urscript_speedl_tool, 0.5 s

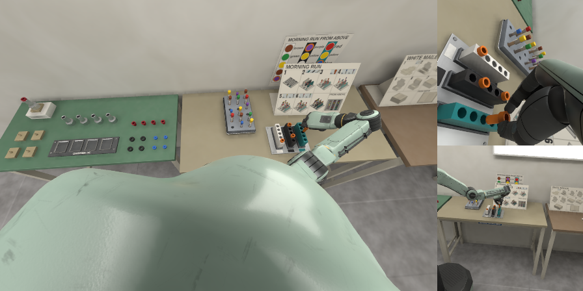R 477 724 461, 13 91 40, -95 0 31, 6, tips 19 39 149, 21 75 150, 8 53 82, -13 49 73. Base. Camera 853, 0 90 43, 100 0 0

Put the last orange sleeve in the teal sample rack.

speedl(in_tool([0.010, 0.002, 0.024, -0.08, -0.01, 0.04]), a=5)
rq_move(255)
set_thumb([0.000, 0.000, 0.000])
set_index([0.000, 0.000, 0.000])
set_middle([0.000, 0.000, 0.000])
set_ring([0.000, 0.000, 0.000])
set_base([0.000, 0.000, 0.000])
